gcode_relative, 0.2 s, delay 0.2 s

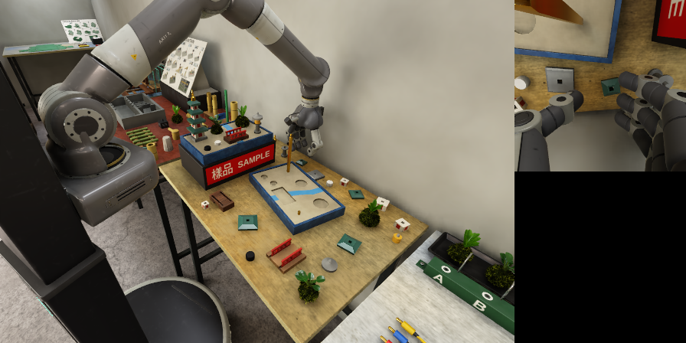R 663 -268 91, 6 2 -100, 46 89 5, 44, tips 0 -34 175, 30 31 178, 0 32 178, -30 33 178. Base. Camera -175 -585 581, 70 44 -56, 54 -84 0

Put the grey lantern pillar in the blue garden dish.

G91 G1 X14.5 Y34.6 Z-2.1 A0.5 B0.7 C1.9 S39.9
M100 (thumb) 0.0 1.1 0.0
M100 (ring) 0.0 -1.0 0.2
